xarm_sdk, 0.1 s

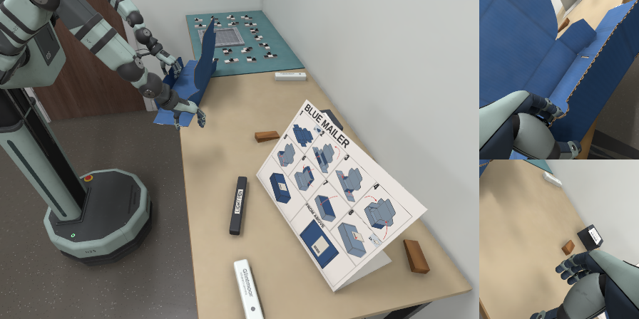R 559 -251 908, -1 -1 -100, 96 27 -1, 62, tips 12 2 104, 18 77 105, 3 77 105, -10 77 103. L 489 234 826, 8 -4 -100, -89 45 -9, 30, tips 13 -17 105, 17 -60 105, 4 -59 105, -10 -60 102. Base. Camera 598 -1027 1511, 12 69 -71, 99 -16 1
right.set_servo_cartesian([559.3, -250.9, 908.1, -179.3, 0.7, 105.7])
right.set_gripper_position(654)
right.move_thumb(12.4, 1.9, 104.5)
right.move_index(17.7, 76.6, 105.1)
right.move_middle(3.2, 76.5, 105.4)
right.move_ring(-10.3, 77.0, 102.5)
left.set_servo_cartesian([488.8, 233.7, 826.1, -175.0, 0.2, -117.2])
left.set_gripper_position(313)
left.move_thumb(12.7, -17.2, 104.5)
left.move_index(17.3, -59.5, 105.4)
left.move_middle(3.8, -59.4, 105.2)
left.move_ring(-10.3, -60.3, 102.0)
base.move(0.0, 0.0, 0.0)

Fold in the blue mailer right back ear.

right.set_servo_cartesian([559.2, -250.9, 908.2, -179.3, 0.7, 105.7])
right.set_gripper_position(656)
right.move_thumb(12.2, 1.7, 104.2)
right.move_index(17.6, 76.6, 105.1)
right.move_middle(3.2, 76.4, 105.4)
right.move_ring(-10.3, 76.8, 102.5)
left.set_servo_cartesian([488.7, 233.7, 826.1, -175.1, 0.2, -117.2])
left.set_gripper_position(229)
left.move_thumb(12.7, -21.2, 104.5)
left.move_index(17.3, -54.5, 105.4)
left.move_middle(3.8, -54.4, 105.2)
left.move_ring(-10.3, -55.3, 102.0)
base.move(-0.1, 0.0, 0.0)
